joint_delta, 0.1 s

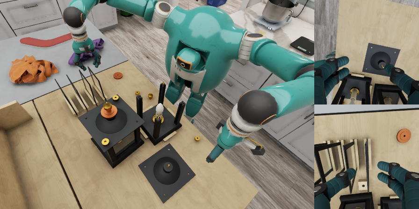R joints 91 90 -72 99 -76 92 51, 440 -391 204, 0 0 -100, -94 34 0, 39, tips 0 -29 145, 12 28 146, -12 28 147. L joints 108 65 -81 75 -73 98 22, 536 280 267, 0 0 -100, 98 -20 0, 64, tips 0 42 146, 12 -40 147, -12 -40 147. Torso joints 479. Base. Camera 827 197 770, -53 -27 -80, -53 85 7

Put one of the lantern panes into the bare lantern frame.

R520504473505503488501500t500500500i500500500m500500500 L502501501502500501501501t500500500i500500500m500500500
